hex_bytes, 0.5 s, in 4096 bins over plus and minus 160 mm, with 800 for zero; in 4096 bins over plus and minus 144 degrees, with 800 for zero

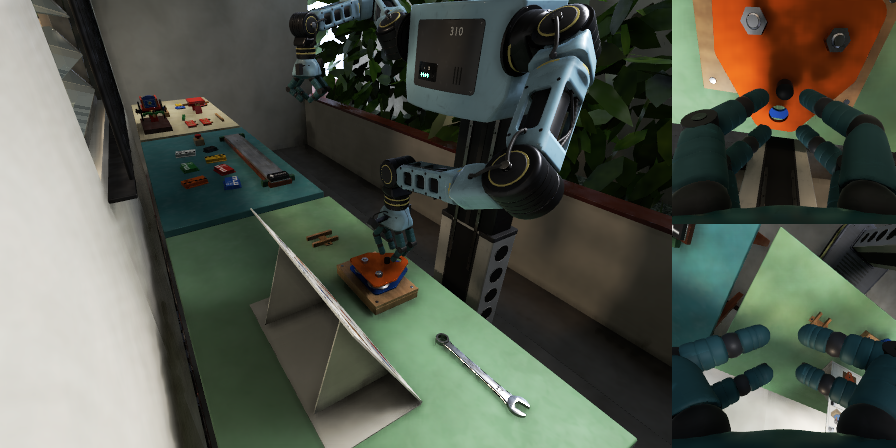R -93 237 1174, 0 100 0, 89 0 -46, 19, tips 19 -17 109, 19 18 109, -19 17 109, -19 -17 109. L 137 529 763, 0 100 0, -62 0 78, 24, tips 19 20 131, 19 -20 131, -19 -20 131, -19 19 131. Base. Camera 620, -1 50 86, 100 2 0

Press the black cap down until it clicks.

800800800800800800D4A8008008008008008008008008008008008007FF80C7F6800800800DA98007CE8008008397FF8008297FF8007D3801800800800
